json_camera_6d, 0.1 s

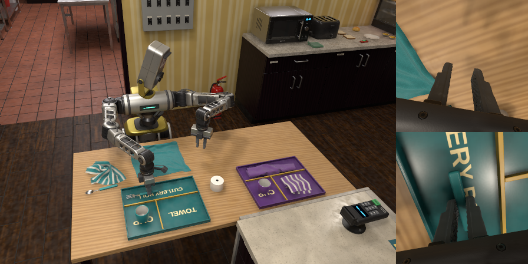R -246 296 1548, -2 85 53, 33 50 -80, 13. L 17 76 1730, -4 81 59, 95 21 -23, 28. Base. Camera 1178, 4 -81 -58
{"right": {"position": [-0.246, 0.296, 1.548], "rotation": [0.944, -0.160, 0.288, 0.329, 0.502, -0.800], "gripper": 0.013}, "left": {"position": [0.017, 0.076, 1.730], "rotation": [0.308, -0.550, 0.776, 0.951, 0.209, -0.229], "gripper": 0.028}, "base": [0.000, 0.000, 0.000]}

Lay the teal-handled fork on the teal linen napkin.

{"right": {"position": [-0.245, 0.286, 1.544], "rotation": [0.944, -0.161, 0.289, 0.330, 0.501, -0.800], "gripper": 0.009}, "left": {"position": [0.017, 0.076, 1.730], "rotation": [0.308, -0.550, 0.776, 0.951, 0.209, -0.229], "gripper": 0.029}, "base": [0.000, 0.000, 0.000]}
